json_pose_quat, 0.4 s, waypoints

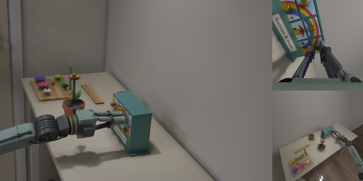R 923 -281 125, 97 24 0, 6 -25 97, 13. Base. Camera 734 -1470 746, 18 90 -39, 98 -17 8
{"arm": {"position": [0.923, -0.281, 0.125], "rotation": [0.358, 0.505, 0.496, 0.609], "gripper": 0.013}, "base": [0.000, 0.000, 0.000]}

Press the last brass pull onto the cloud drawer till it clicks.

{"arm": {"position": [0.933, -0.279, 0.126], "rotation": [0.360, 0.509, 0.496, 0.604], "gripper": 0.000}}
